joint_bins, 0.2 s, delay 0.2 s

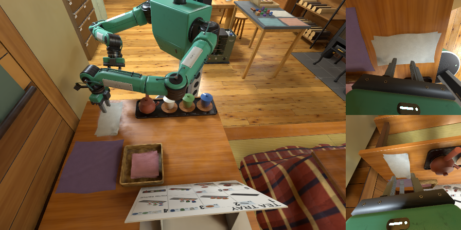R joints 70 35 -74 121 -123 75 31, 547 -27 152, 41 39 -82, -77 63 -9, 41. L joints 79 20 -79 75 78 -94 0, 685 88 99, -1 1 -100, -80 -60 0, 38. Torso joints 530. Base. Camera 837 745 725, -46 -45 -76, -72 69 2

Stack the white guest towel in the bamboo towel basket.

128 128 128 128 128 128 128 95 127 126 129 127 127 127 143 88 128 128 128 128
